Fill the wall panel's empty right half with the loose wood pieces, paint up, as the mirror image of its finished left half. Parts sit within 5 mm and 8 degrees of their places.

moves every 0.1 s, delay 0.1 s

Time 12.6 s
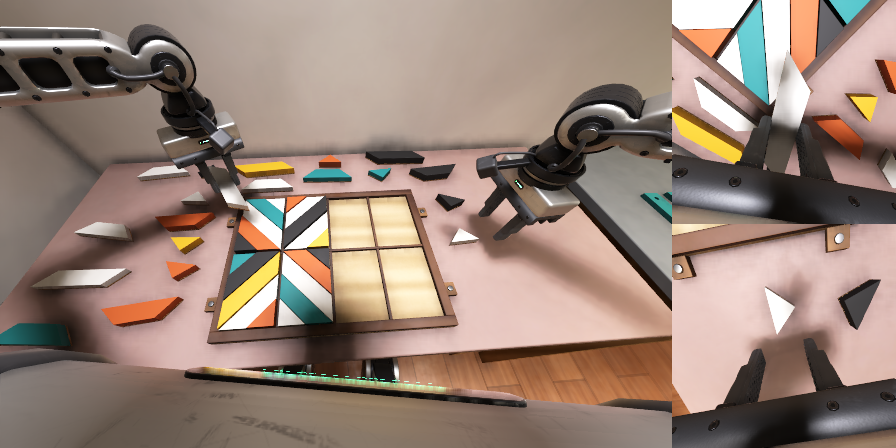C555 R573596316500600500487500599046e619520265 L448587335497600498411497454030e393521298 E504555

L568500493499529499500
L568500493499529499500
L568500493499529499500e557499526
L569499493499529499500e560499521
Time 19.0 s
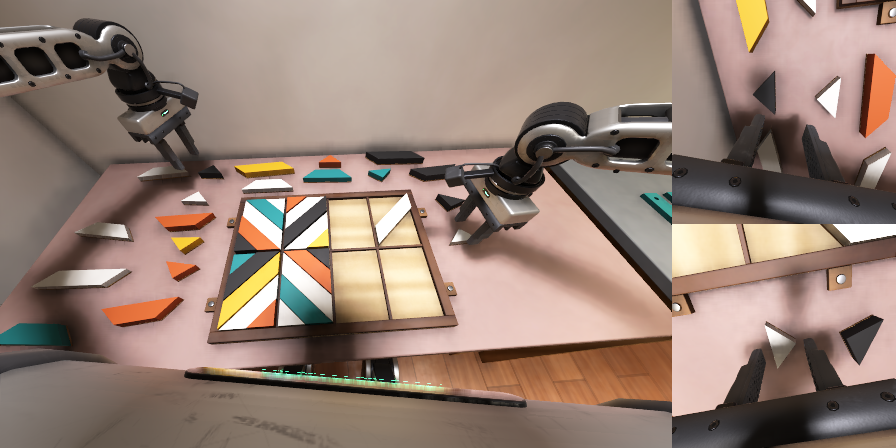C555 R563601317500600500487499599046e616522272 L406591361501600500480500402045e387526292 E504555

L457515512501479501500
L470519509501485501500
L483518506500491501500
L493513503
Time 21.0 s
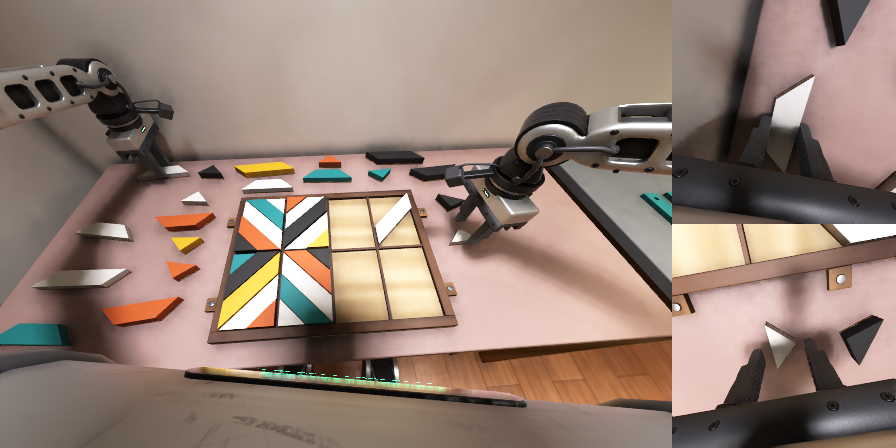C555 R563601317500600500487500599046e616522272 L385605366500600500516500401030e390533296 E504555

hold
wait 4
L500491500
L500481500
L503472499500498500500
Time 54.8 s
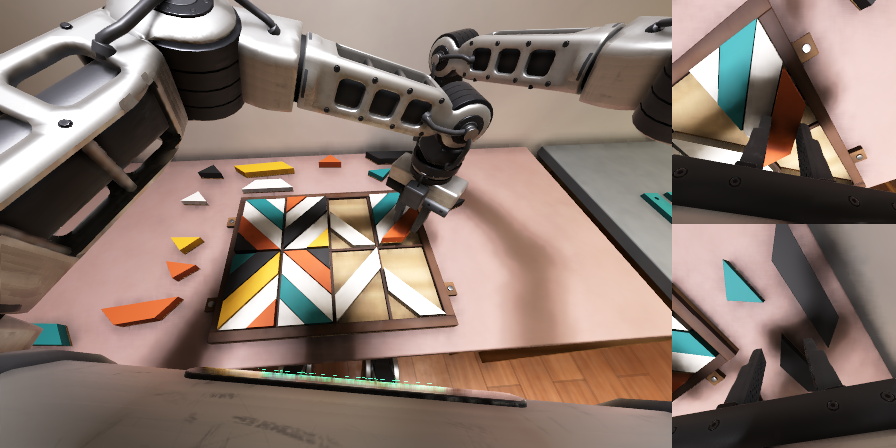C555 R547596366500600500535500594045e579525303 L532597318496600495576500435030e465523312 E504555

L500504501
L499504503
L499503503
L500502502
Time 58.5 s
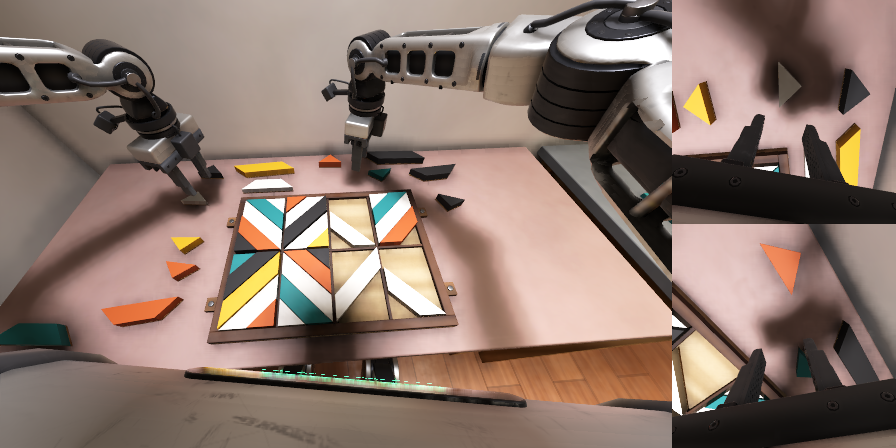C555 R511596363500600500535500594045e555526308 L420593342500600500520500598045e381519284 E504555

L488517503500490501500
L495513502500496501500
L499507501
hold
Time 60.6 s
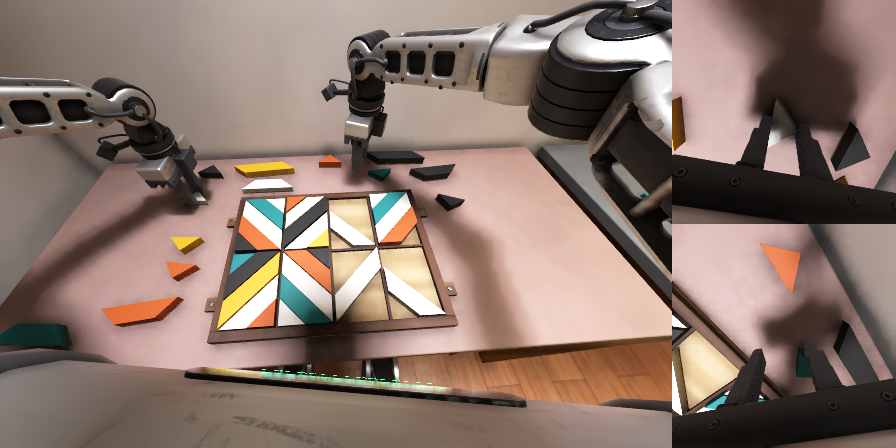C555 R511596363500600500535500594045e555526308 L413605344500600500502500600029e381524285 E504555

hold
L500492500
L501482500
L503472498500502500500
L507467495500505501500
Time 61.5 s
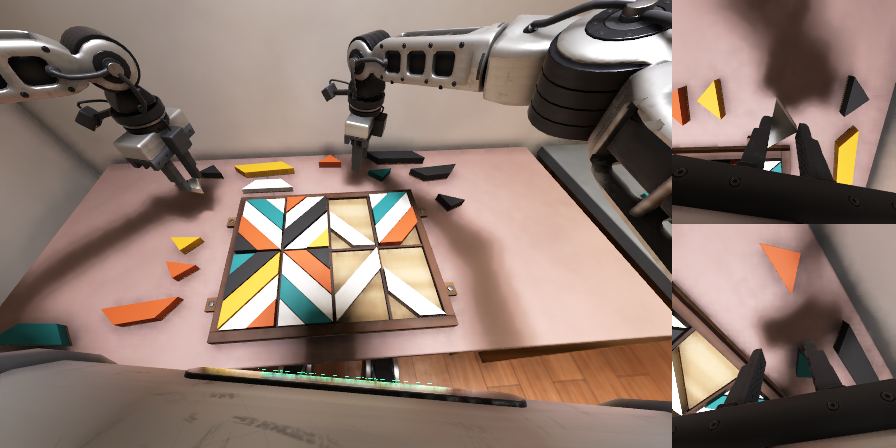C555 R511596363500600500535500594045e555526308 L423588337500600501524499597029e379520281 E504555

L556500464499535500500e512492515
L558500463499537500500e516492520
L559500462499537499500e524491526
L559501462499537499500e531490530
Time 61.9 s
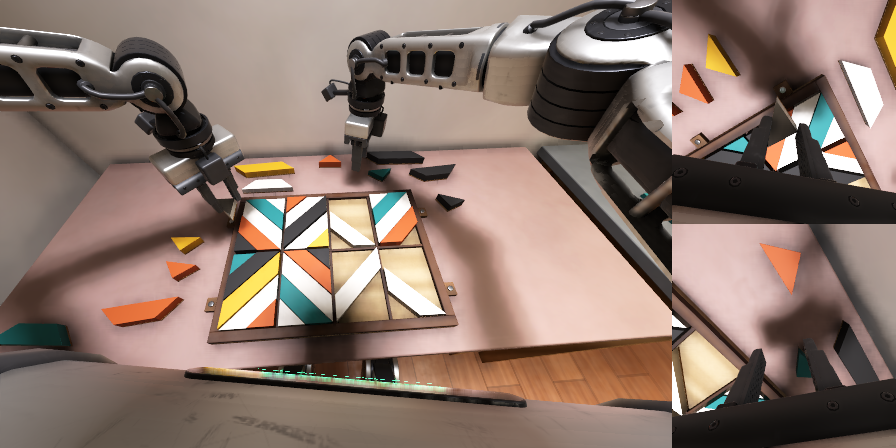C555 R511596363500600500535500594045e555526308 L448587322499600500571500570029e385516288 E504555

L559501463500537499500
L559501463500537499500
L559500463500537500500
L559500463499537500500e563493530
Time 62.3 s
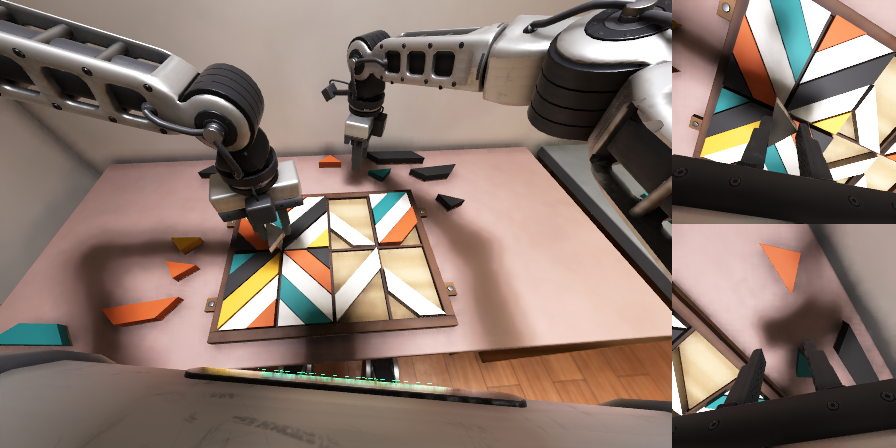C555 R511596363500600500535500594045e555526308 L473588305500600500598500521029e401512302 E504555

L559500462499537499500
L559501463499536499500
R500500500 L556504464500535499500
L552509467500532499500
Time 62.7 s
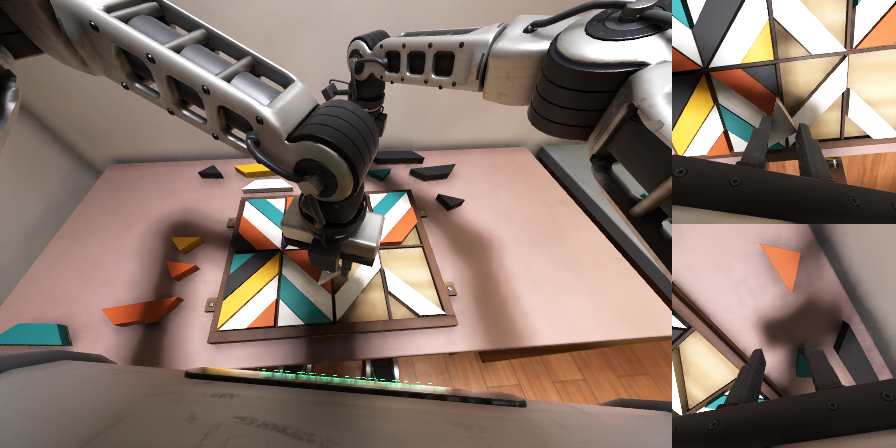C555 R511596363500600500535500594045e555526308 L499588288499600500594501466029e431510313 E504555

L542514474499526499500
L531516482499518499500
L518515491500510499500
L508511496500504500500
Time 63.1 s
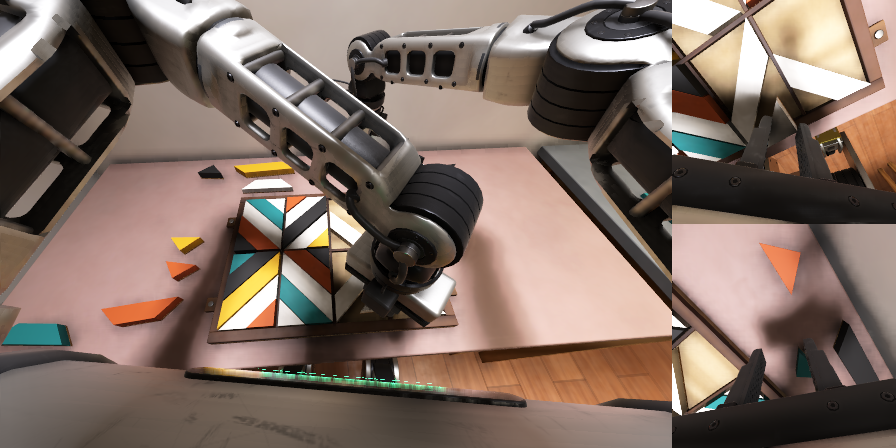C555 R511596363500600500535500594045e555526308 L515594278500600500577500436029e455515313 E504555

L502506499500501500500
hold
L500500500
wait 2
L500502501
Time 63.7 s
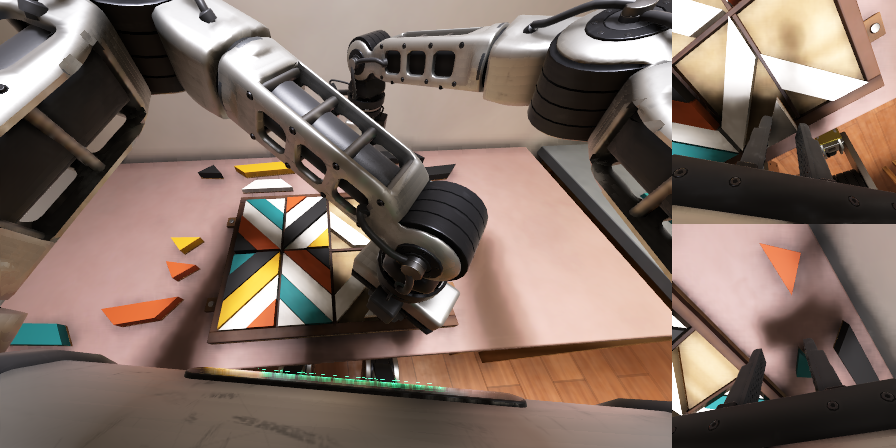C555 R511596363500600500535500594045e555526308 L516596277500600500575500434029e458517313 E504555

L500503501
L501505500500501500500
L501505500
L500505500
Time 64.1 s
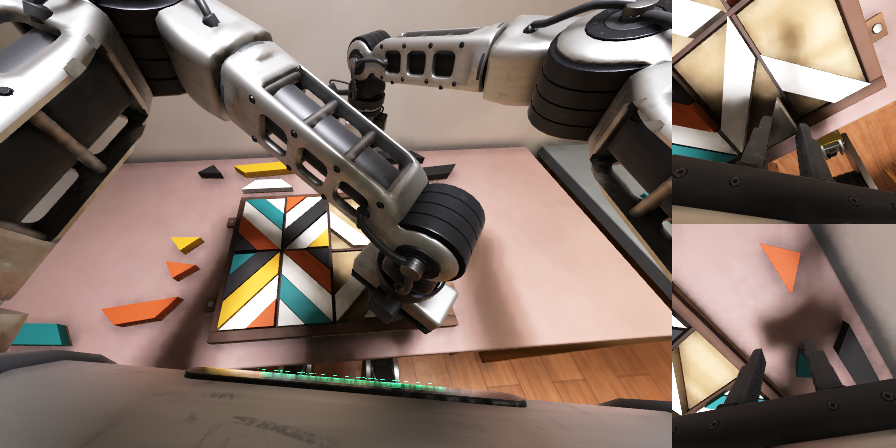C555 R511596363500600500535500594045e555526308 L516597278500600500575500434029e458518313 E504555

L500505500
L500506500
L500506500
L500505500
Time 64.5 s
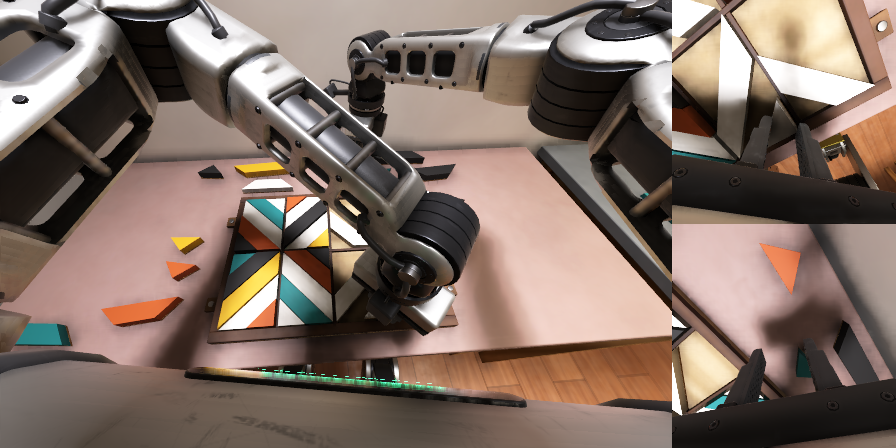C555 R511596363500600500535500594045e555526308 L516600278500600500575500434029e459519313 E504555

L501505499
L501504499
L501503499500500500510
L501501499500500500508
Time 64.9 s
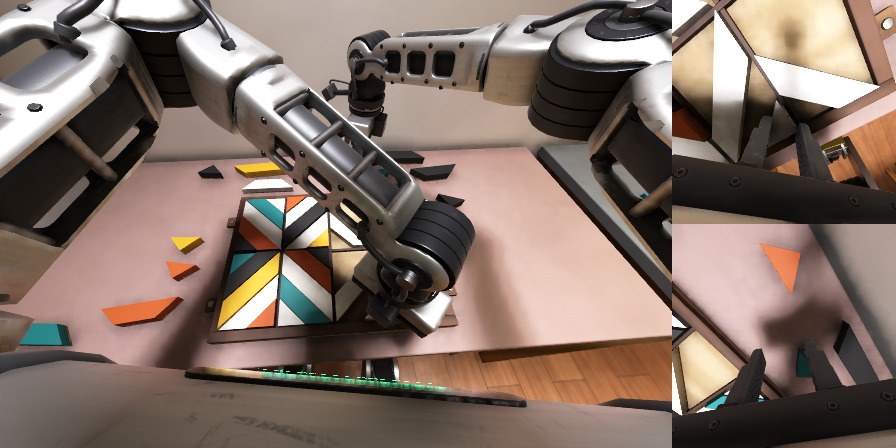C555 R511596363500600500535500594045e555526308 L516602277500600500575500434029e460521313 E504555

hold
L500500500
hold
hold
L500495500
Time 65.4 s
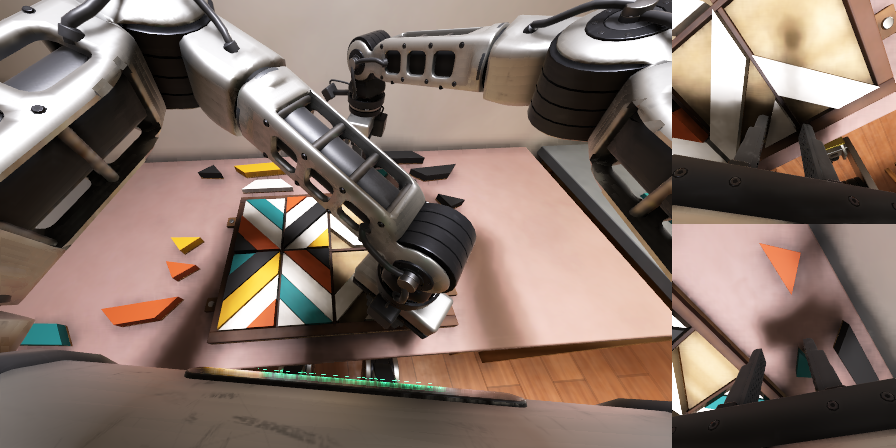C555 R511596363500600500535500594045e555526308 L517602277500600500575500434037e460521313 E504555

L499489500500499500508
L495483502500496500500e491486500
L489479505500491500500
L478481510500482500500
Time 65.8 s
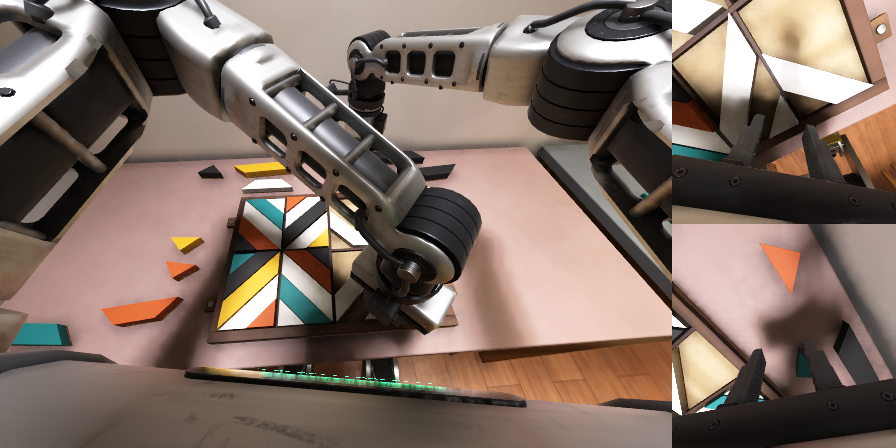C555 R511596363500600500535500594045e555526308 L515597278500600500578500437045e458518313 E504555

L467486515500474500500
L457493520500466500500
L450499522500461500500
L447500524500458500500
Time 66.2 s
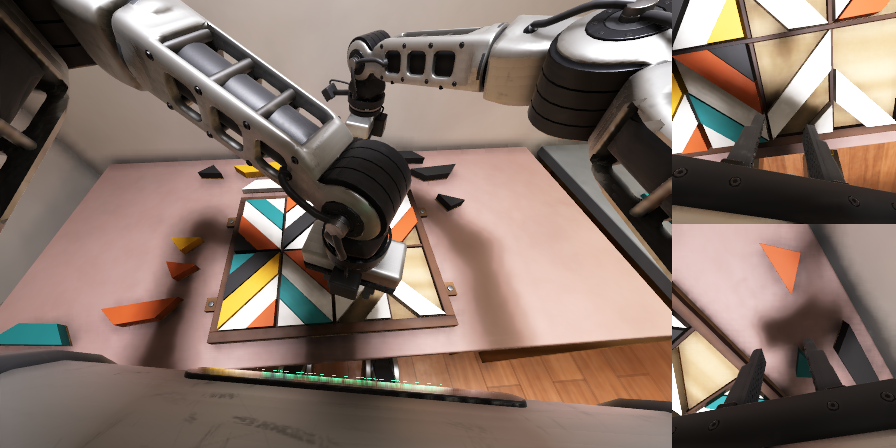C555 R511596363500600500535500594045e555526308 L496592286501600500599499484045e434512313 E504555

L446500524500457501500
L446500524500458501500e437499478
L447500524500458500500e438499471
L446500524500457500500
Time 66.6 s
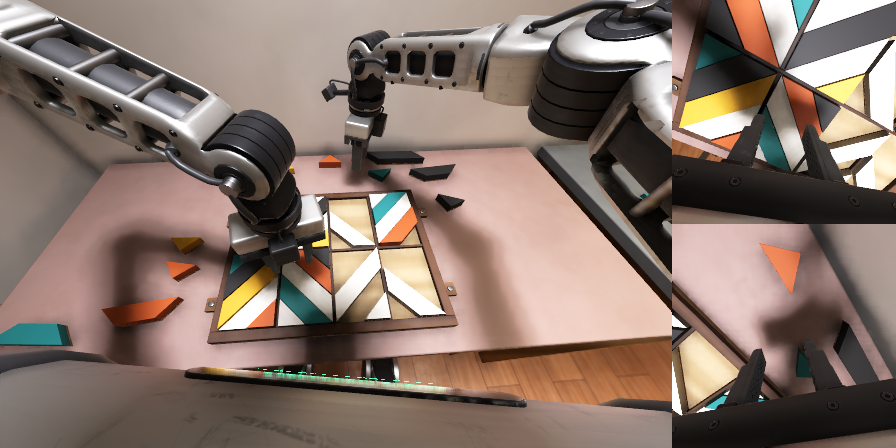C555 R511596363500600500535500594045e555526308 L475592296501600500592499539045e412512307 E504555

L446501524500457501500
L449503523500460501500
L453504522500463501500
L462506518500470501500
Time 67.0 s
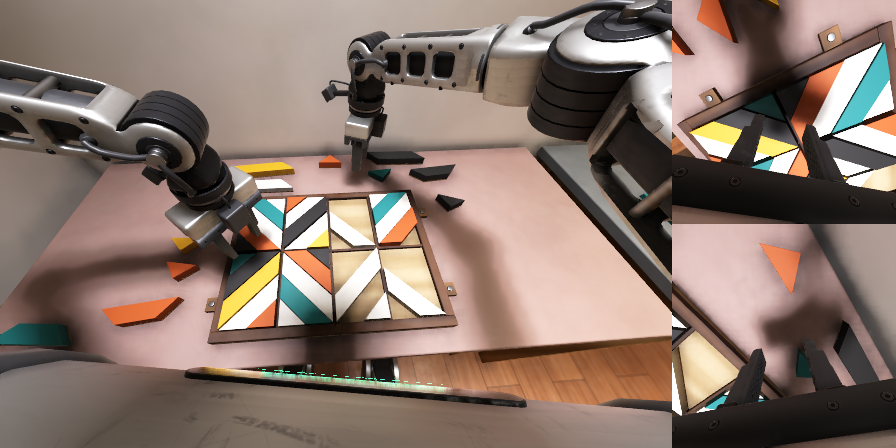C555 R511596363500600500535500594045e555526308 L453593306501600500551500586045e387516291 E504555

L473508513500479501500
L485507507500488501500
L494505503500495501500
L498503501
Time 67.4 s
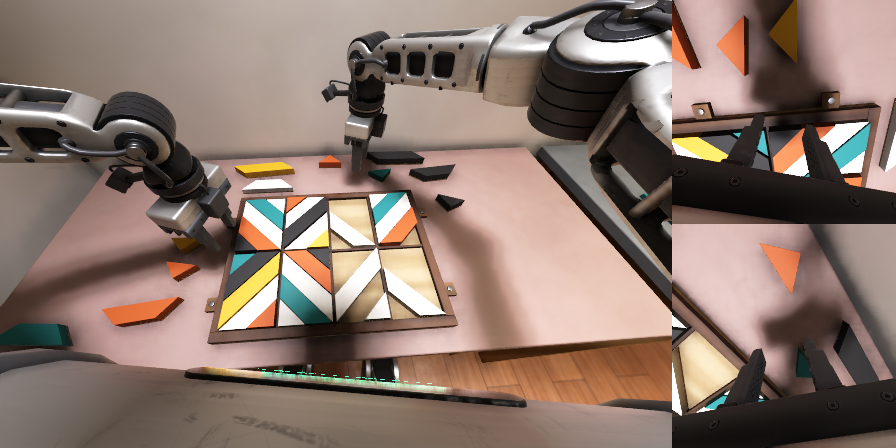C555 R511596363500600500535500594045e555526308 L442596310500600500524500597045e380520282 E504555

hold
hold
hold
B500500504
B499500515
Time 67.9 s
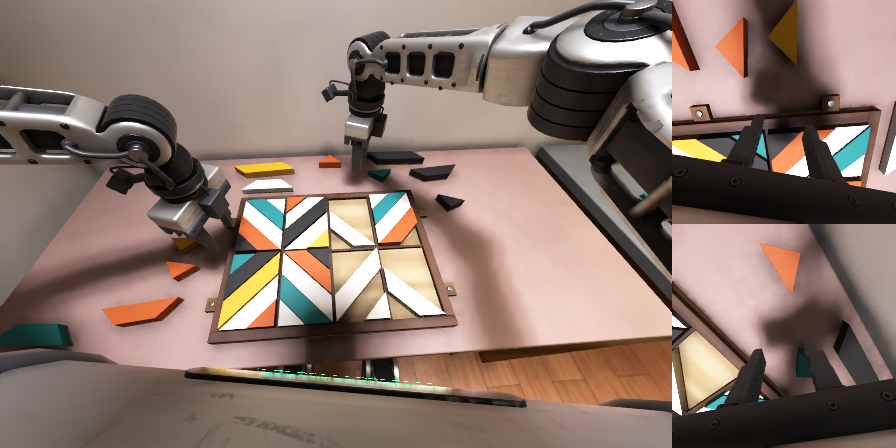C555 R511596363500600500535500594045e555526308 L442596311500600500525500597045e380520282 E504555

B497500530
R499500500 B496500545
L499500499 B496500557
R498500500 B496500565
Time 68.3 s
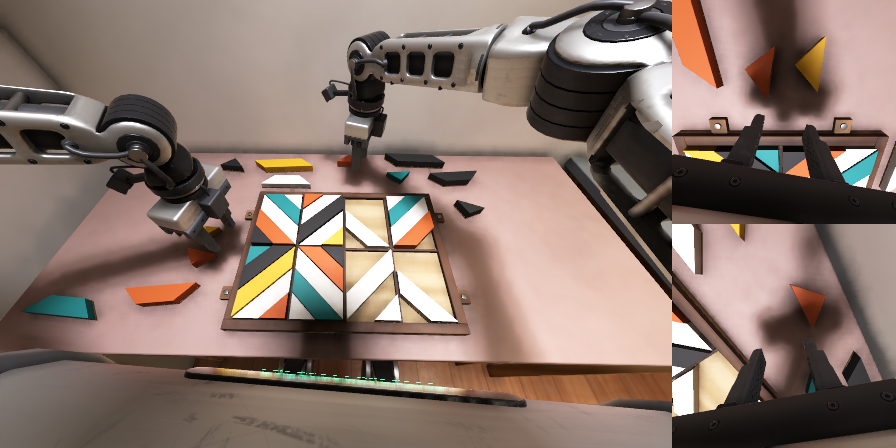C555 R511596364500600500535500594045e557526307 L442596311500600500525500597045e381520285 E504555

B495499568
B495499567
B496500562
L500500500500499500500 B497500553
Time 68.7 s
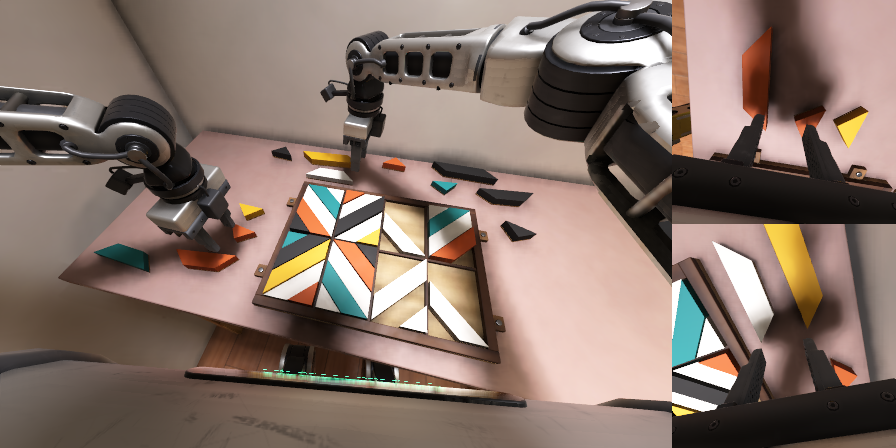C555 R511596364500600500535500594045e556526307 L442596310500600500525500597045e381520285 E504555

Le501496500 B497500541
R502500500 L501500500500500500500 B498500526
B499500511
R502500500 L501500501
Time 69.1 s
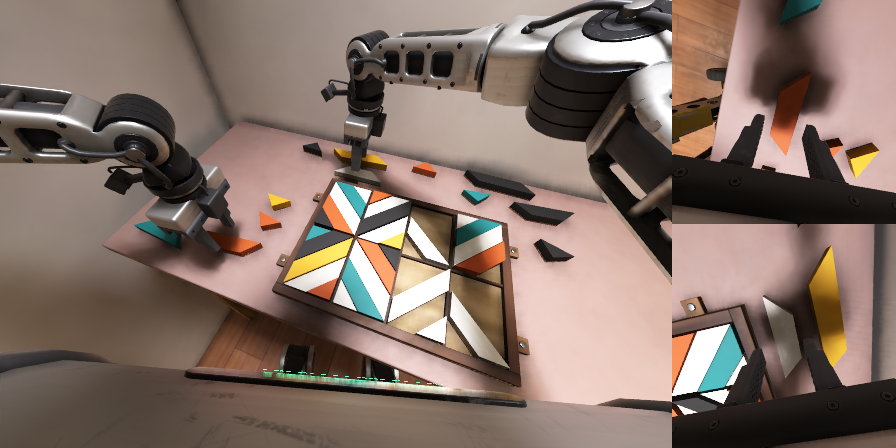C555 R511596364500600500535500594045e555526308 L442596310500600500524500597045e380519282 E504555

hold
R500500500
hold
hold
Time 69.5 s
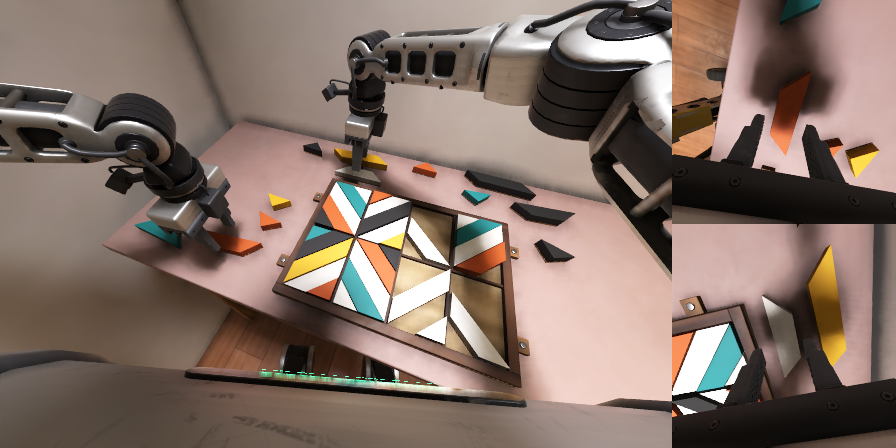C555 R511596364500600500535500594045e555526308 L442596311500600500524500597045e380519282 E504555

hold
R501507500
R501514501
R501518501500501500500
R501517501
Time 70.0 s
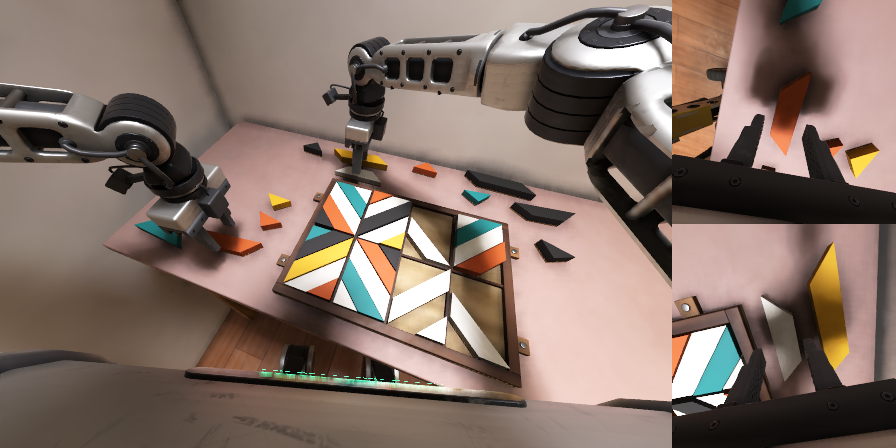C555 R512599364500600500535500594045e555528308 L442596311500600500524500597045e380519282 E504555

R501513500
R500508500
R500504500
hold
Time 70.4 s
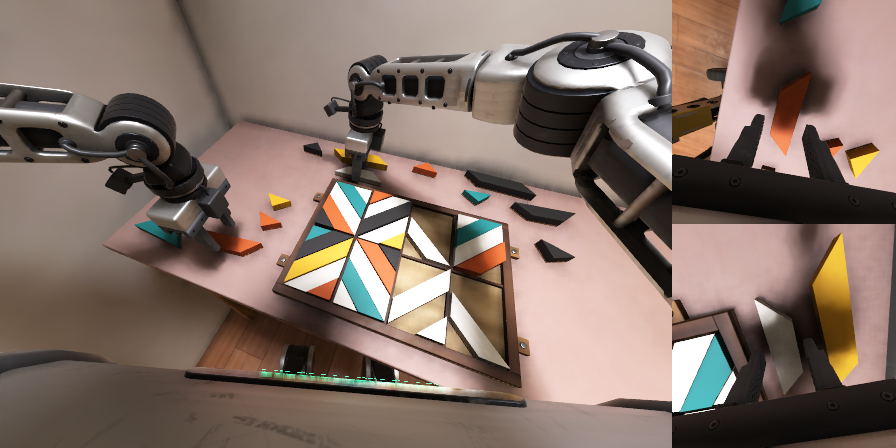C555 R512605364500600500536500593045e554531308 L442596311500600500524500597045e380519282 E504555

hold
R500500500500500500460
R500500500500500500460
R500500500500500500464
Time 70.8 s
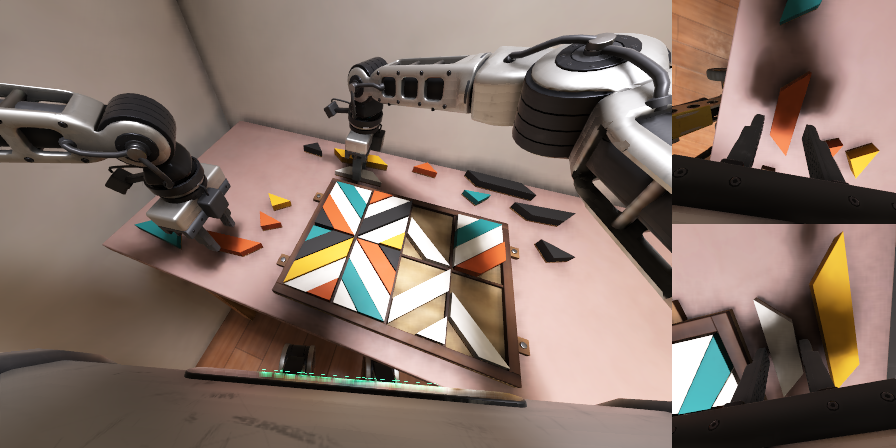C555 R512605364500600500536500593030e554531308 L442596311500600500524500597045e380519282 E504555

hold
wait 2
R500492500
R500484500
R502475498500501500500
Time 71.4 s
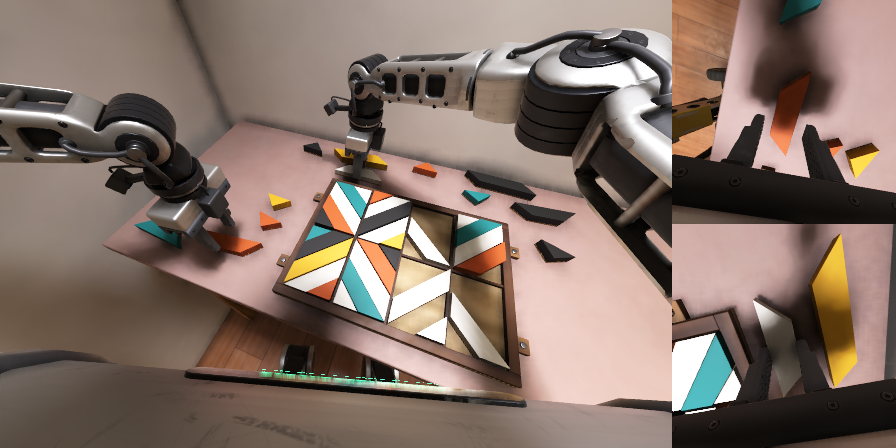C555 R512603364500600500536500593030e554531308 L442596311500600500524500597045e380519282 E504555

R506470494500504500500
R514473486500508500500
R523481477500513500500
R532490467500519500500
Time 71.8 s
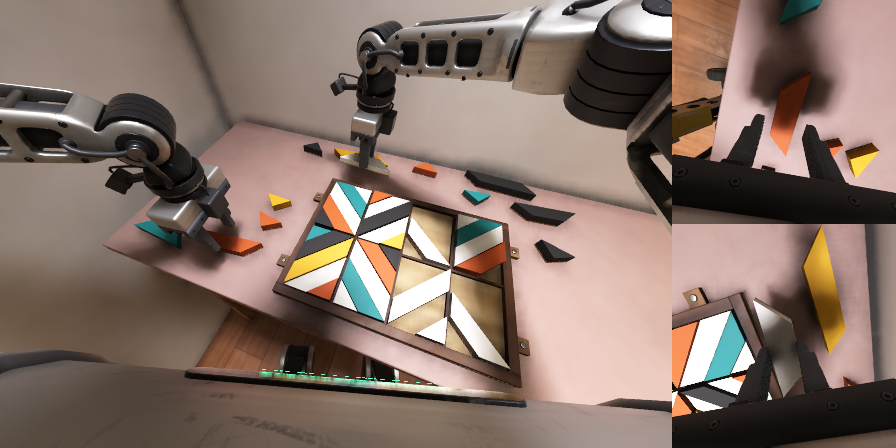C555 R518590358500600501547499588030e566520306 L442596311500600500524500597045e380519282 E504555

R539497459499524500500
R544500455499526500500e553482475
R545501455499527500500e551484470
R542504456499526500500e547491469
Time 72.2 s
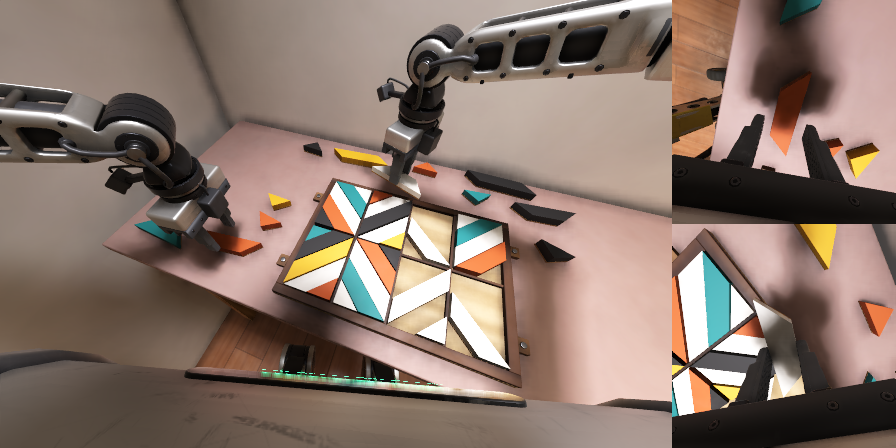C555 R534589342500600501573499569030e584514299 L442596310500600500524500597045e380519282 E504555

R539508459499524500500e541496469
R532511467500519500500
R522513477500514500500
R513511487499508500500
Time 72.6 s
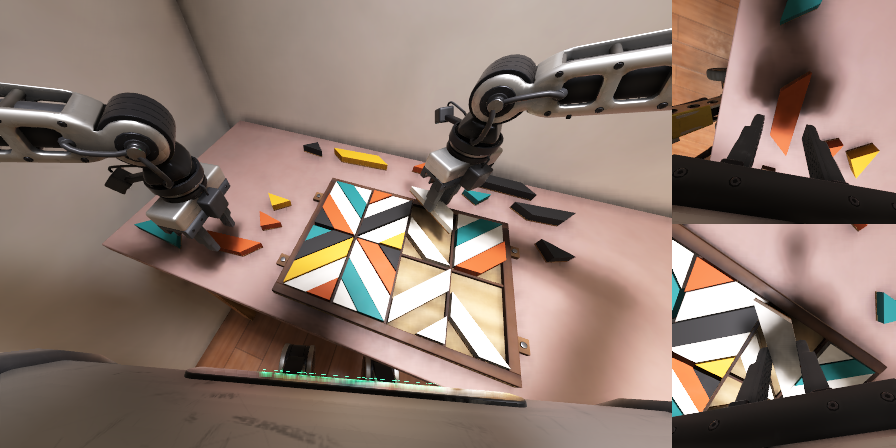C555 R549593325500600501591500542030e602511286 L442595311500600500524500597045e380519282 E504555

R506508495499503500500
R502505499
R500502500
hold
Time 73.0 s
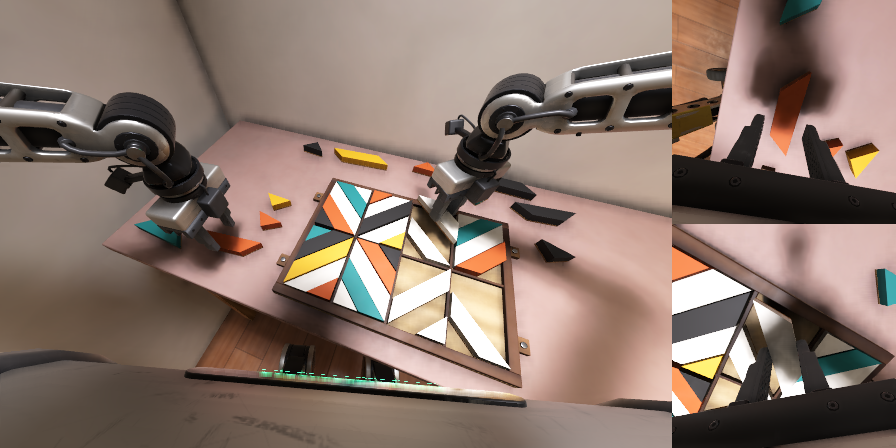C555 R551596323500600500593500537030e605513283 L442595311500600500524500597045e380519282 E504555

hold
R500501500 L500501500
R500503500500501500500 L500503500
R500505500 L500505501e499506501
R500505500 L500506501e499508501
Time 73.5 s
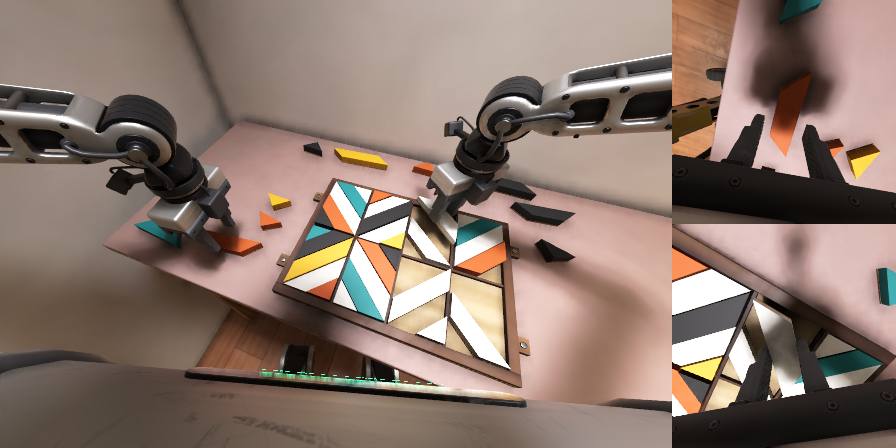C555 R551597323500600500593500536030e605513284 L442596311500600500524500597045e380519282 E504555

R500505500 L500505501e498506500
R500505500 L500505501
R500505500 L500505500
R500506500 L500505500
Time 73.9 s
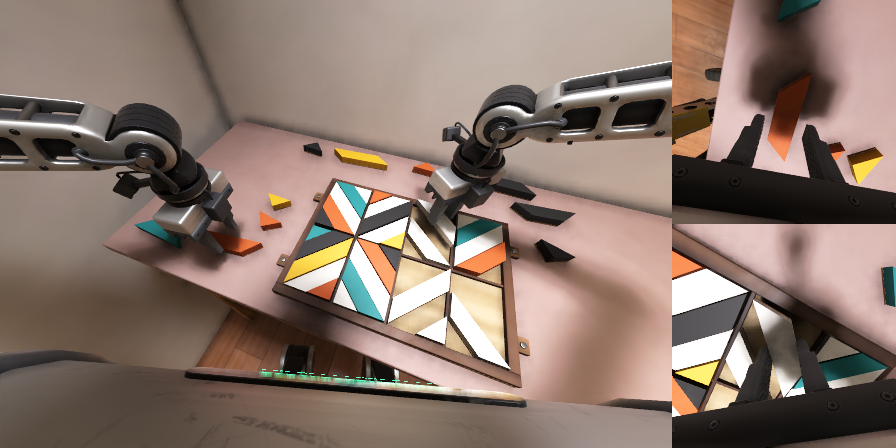C555 R551600323500600500593500536030e604515284 L442599311500600500524500597045e380522283 E504555

R500505500 L500505500
R500504500 L500506501
R500503501500499499500 L500505501
R501503502500497500500 L500505500
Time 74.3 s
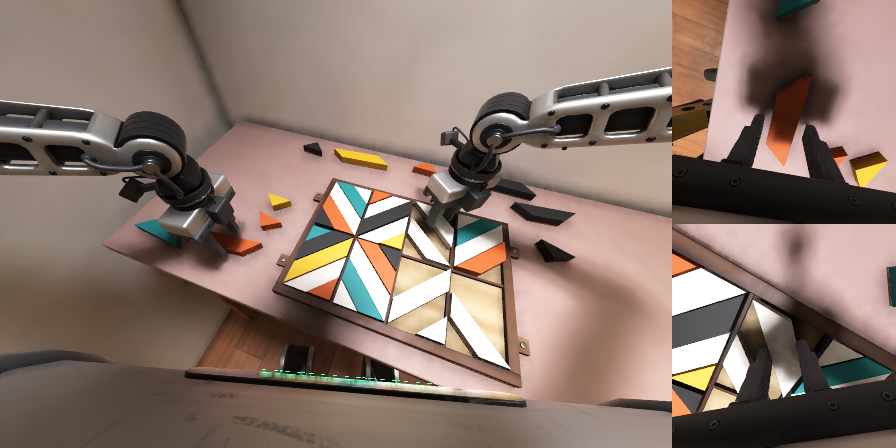C555 R551602323500600500593500537030e604515285 L442601311500600500524500597045e380523283 E504555

R502502502500497500500 L500505500
R502502502500497500500 L500504500
R501502502500498500510 L500503500
R501501501500499500507 L500502500
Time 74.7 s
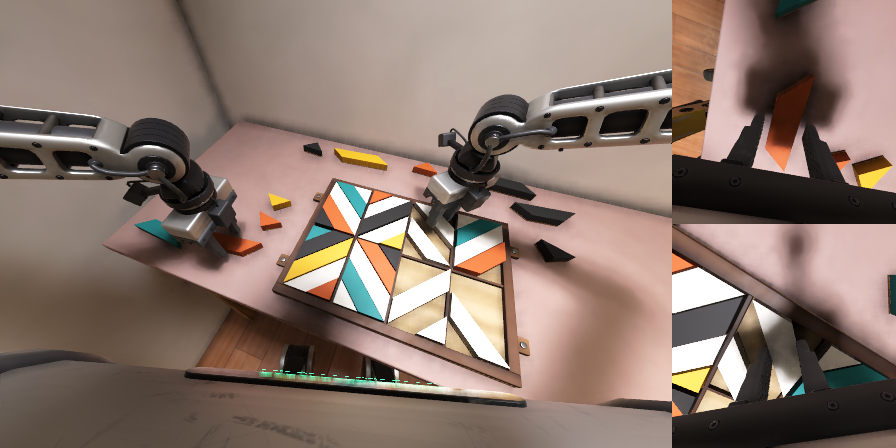C555 R552603324500600500591500541031e604516285 L442603311500600500524500597045e380524284 E504555

hold
R500500500
L500500500500501500460
L500500500500501500460
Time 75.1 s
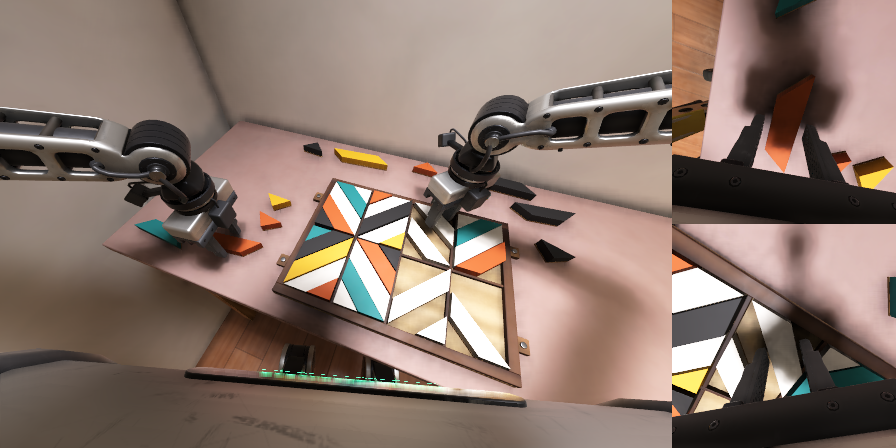C555 R552603324500600500591500541037e604516285 L442604311500600500524500597045e380524284 E504555

L500500500500500500460
L500500500500499500490
L500500500500500500490
L500500500500500500490
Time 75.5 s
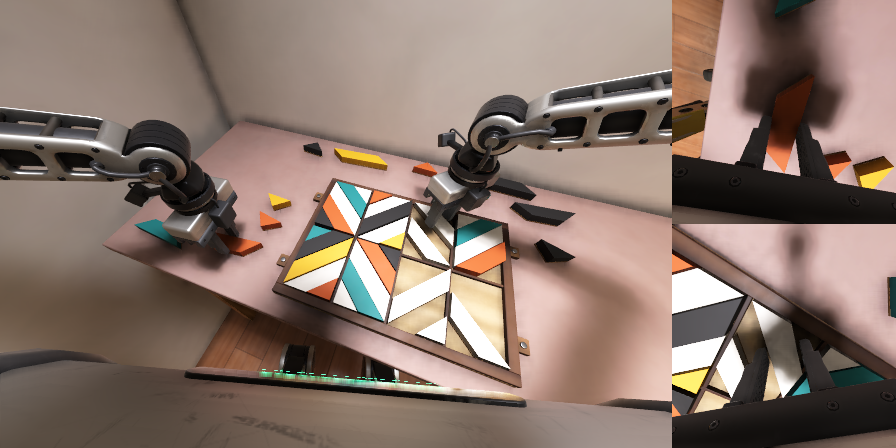C555 R552603324500600500591500541037e604516285 L442604311500600500525500597030e380524284 E504555

hold
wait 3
R500495500 L500492500
R501489500 L501482500500501500500
R506484503500497500500 L504472500500503500500
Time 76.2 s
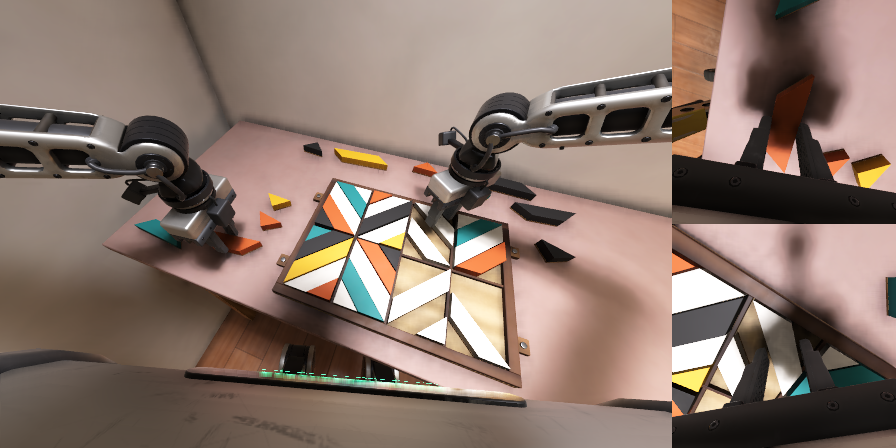C555 R552600324500600500591500541037e604515285 L443600311500600500525500597030e380523283 E504555

R513481508501493500517 L508468498500506500500
R526484516500488500500 L518471496500514500500
R538488523500482500500 L530478494500523500500e518482520
R551494531500476500500 L543489493500532499500e530482531
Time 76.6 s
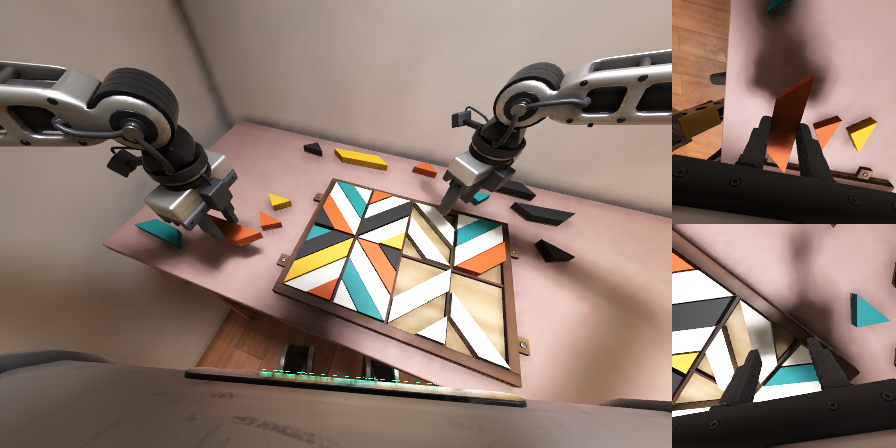C555 R563594331500600500582500557054e609515280 L450588310500600500545500589030e384517287 E504555

R558499535500472500500 L552497491501540499500
R559504535500471500500 L557500489501544499500
R555507532500473499500e497510507 L559500489501545499500
R544510526500478499500e494509510 L560500489501546499500
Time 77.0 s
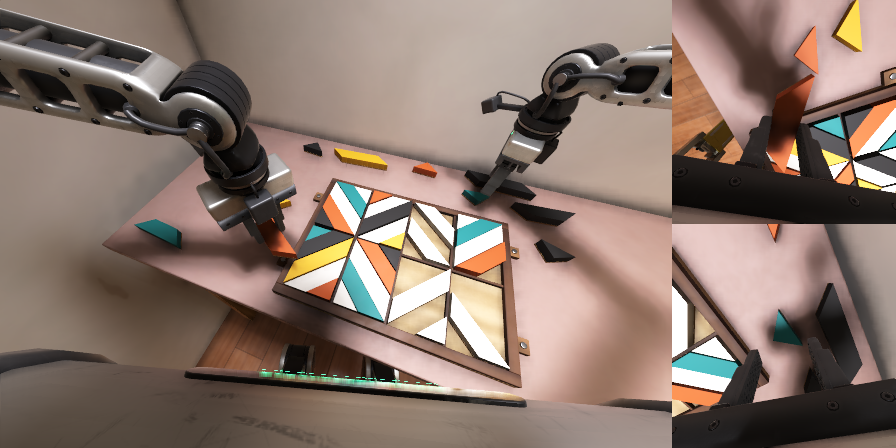C555 R585594344499600500557501582054e610518279 L471587306501600501585499552030e398513300 E504555

R531512520501484499500 L560500489501546499500
R517512511501491500500 L560500489501546498500
R507509505501496500500 L560500489502546498500
L559500489502545499500
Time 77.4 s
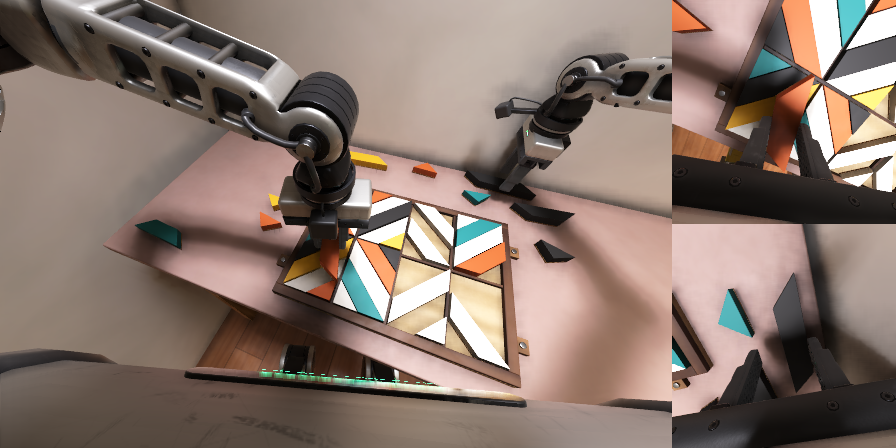C555 R597599351499600500539500592054e608523282 L498587301503600501599497484030e424513312 E504555

L559501490502545499500e560505503
R500500500 L556504490503543499500
L552507491503540499500
L541512494502532499500
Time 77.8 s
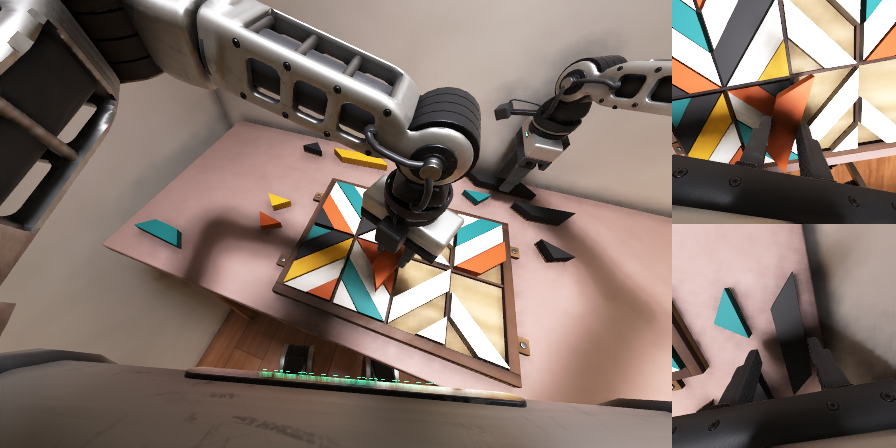C555 R597599351500600501539500592054e608523283 L523588295504600502567499426030e450515314 E504555

L529515496502523499500
L516513499501513499500
L507509501501505500500
L502505501
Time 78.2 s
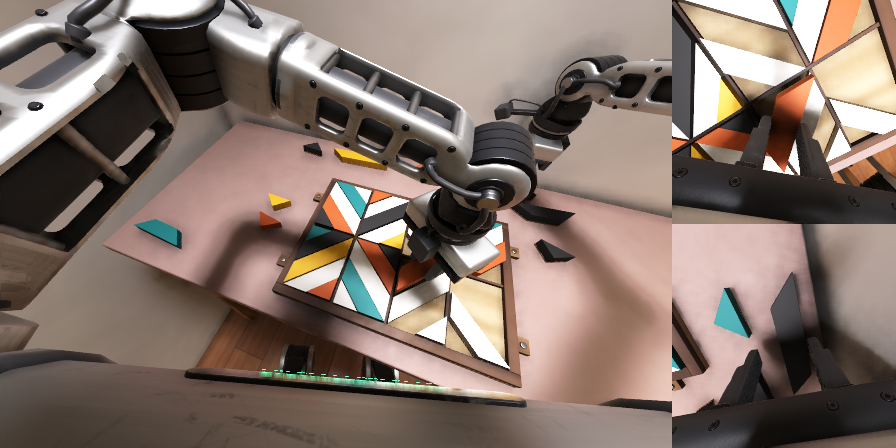C555 R597599351500600501539499592054e608523283 L534593294505600502542500409030e464521312 E504555

L500502501500500500500
hold
L500500500
hold
R500502501 L500500500
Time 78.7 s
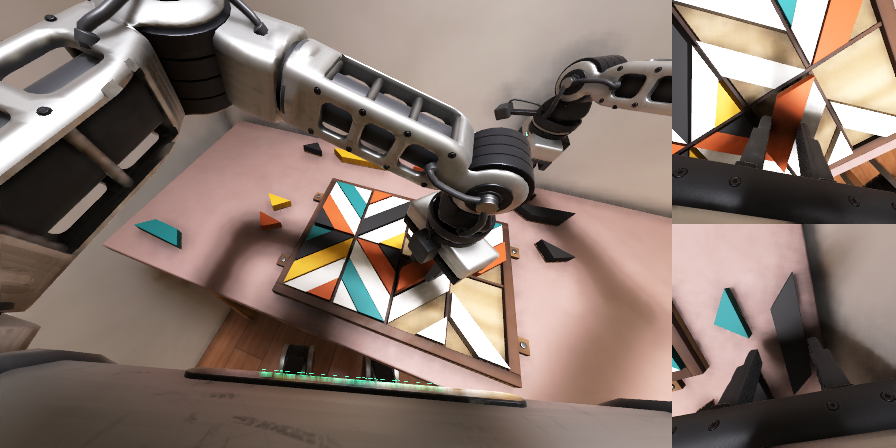C555 R597599351500600501539499592054e608523283 L534594294505600503541500409030e464522312 E504555

R501504501 L500501501
R501505501 L500503501
R500506501499500500500 L500505500
R500505501 L500506500
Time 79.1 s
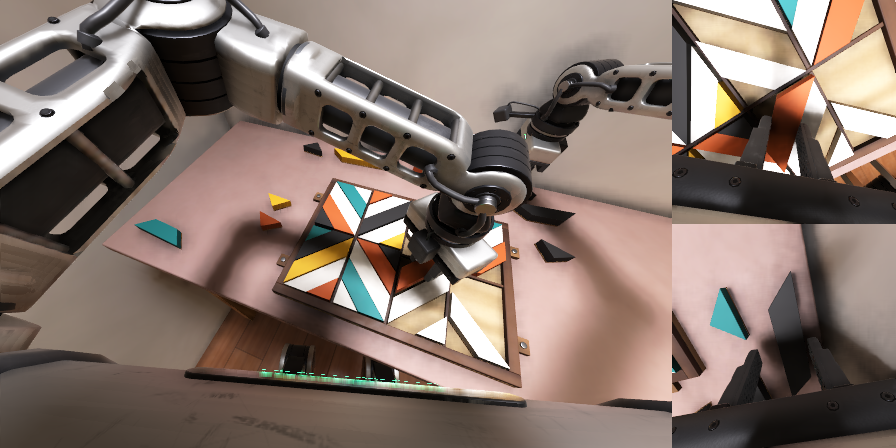C555 R597601352500600500539500592054e607525284 L534596294505600503541500409030e465522312 E504555

R500504501 L500505500
R500504501 L500505500
R499504500500500500460 L500505500
R499502500500500500460 L500504499
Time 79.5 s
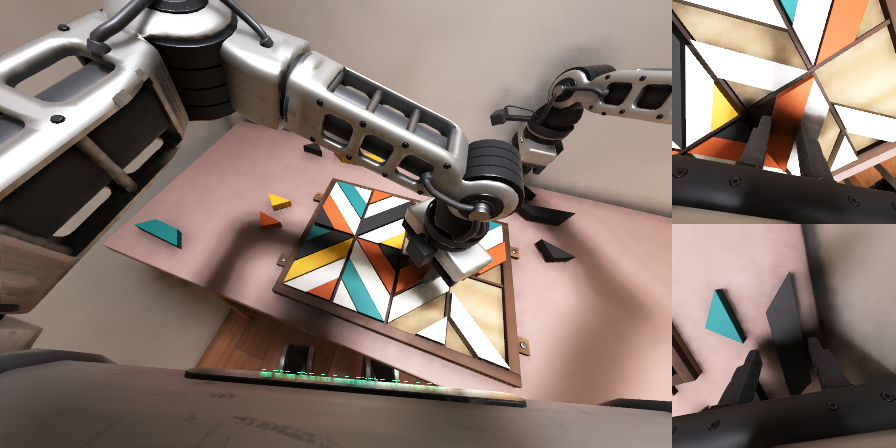C555 R597603352500600500539500592036e607525284 L534598294505600503541500409030e465523312 E504555

R500500500500500500464 L500503497
L499503497
R500500500 L498503499
L499503500
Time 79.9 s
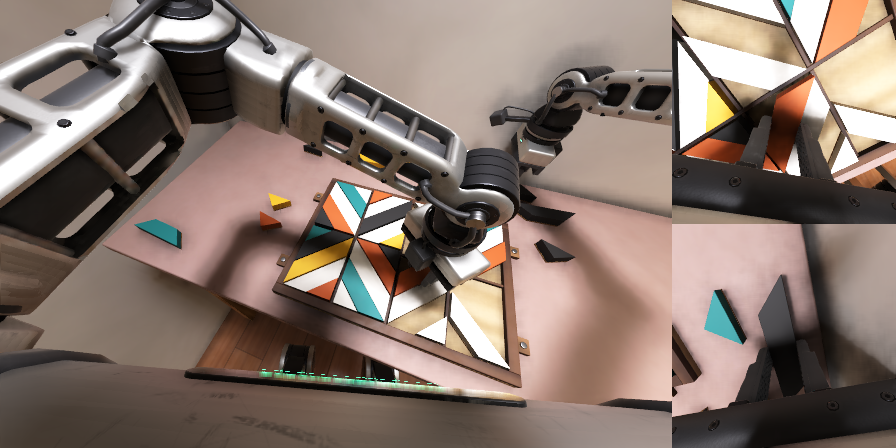C555 R597603352500600500539500592030e607525284 L534599293505600503541500409030e465524312 E504555

L500503500499499501500
L500503500499499502500
L500503501499500503500
L501502501499500503500
